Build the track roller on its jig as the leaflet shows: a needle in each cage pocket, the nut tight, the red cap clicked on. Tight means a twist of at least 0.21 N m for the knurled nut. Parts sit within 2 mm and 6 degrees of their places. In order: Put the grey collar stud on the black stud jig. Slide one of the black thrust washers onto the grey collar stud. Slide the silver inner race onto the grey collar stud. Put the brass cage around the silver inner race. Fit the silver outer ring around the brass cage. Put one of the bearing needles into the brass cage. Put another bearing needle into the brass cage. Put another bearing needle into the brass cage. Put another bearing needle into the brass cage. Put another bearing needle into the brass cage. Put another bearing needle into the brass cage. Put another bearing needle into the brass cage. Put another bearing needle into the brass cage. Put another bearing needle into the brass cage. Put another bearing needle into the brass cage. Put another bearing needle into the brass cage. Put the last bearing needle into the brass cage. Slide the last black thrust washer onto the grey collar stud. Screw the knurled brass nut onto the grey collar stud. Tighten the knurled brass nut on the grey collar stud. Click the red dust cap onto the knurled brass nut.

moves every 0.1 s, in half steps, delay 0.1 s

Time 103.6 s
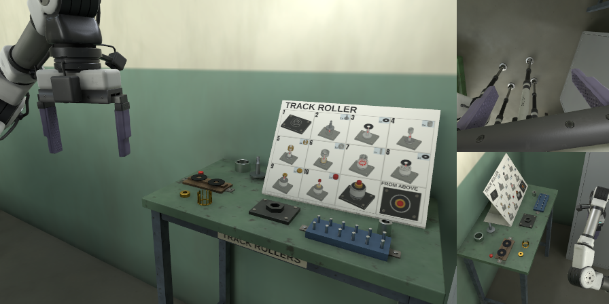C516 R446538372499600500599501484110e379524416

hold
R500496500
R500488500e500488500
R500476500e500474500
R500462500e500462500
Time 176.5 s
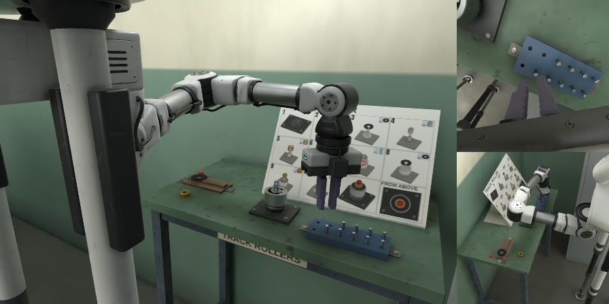C516 R556581404499600500600501509016e485521462

R501532498
hold
hold
R500500500
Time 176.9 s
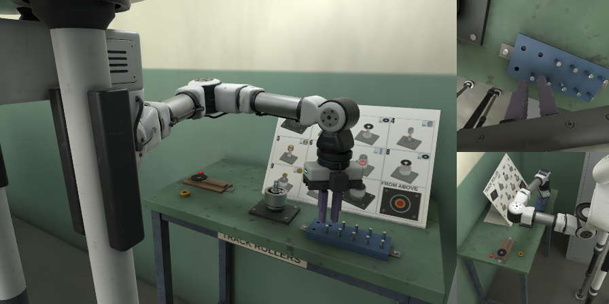C516 R557587403500600500600500504016e487525462

R500502500
R500510500
R500518500
R500522500
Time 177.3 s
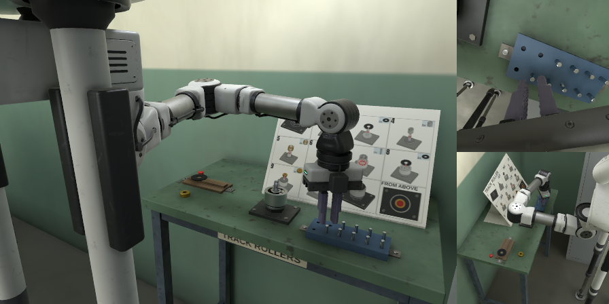C516 R557587403500600500600500505016e487526462

R500520500
hold
R500504500
hold
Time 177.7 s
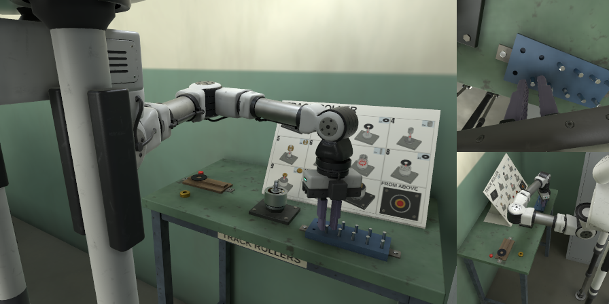C516 R557591403500600500600500505016e487527462

R500500500500500500484
hold
hold
hold
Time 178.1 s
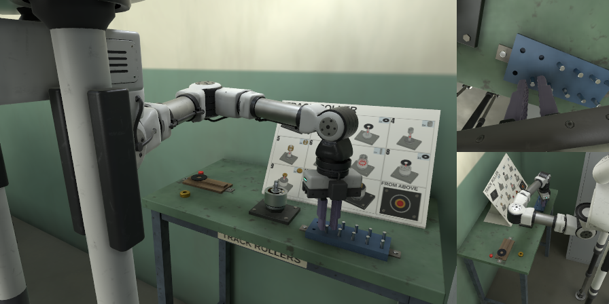C516 R557591403500600500600500504016e487527462

hold
hold
hold
hold
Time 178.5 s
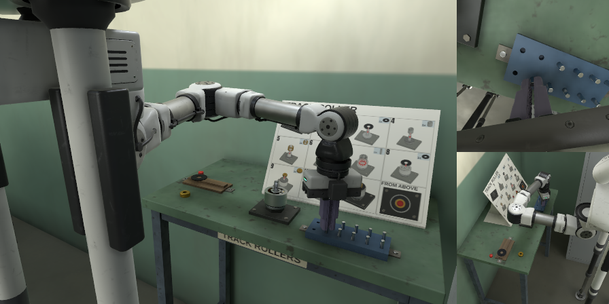C516 R557591403500600500600500504006e487527462

R500478500
R499452502
R491426511
R481418523
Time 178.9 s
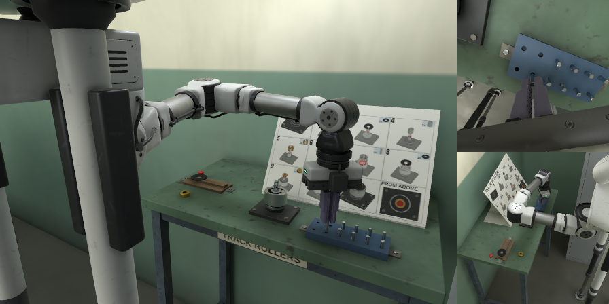C516 R557585404501600500600499504006e486525462

R462428542
R448448558
R437472572
R433490577
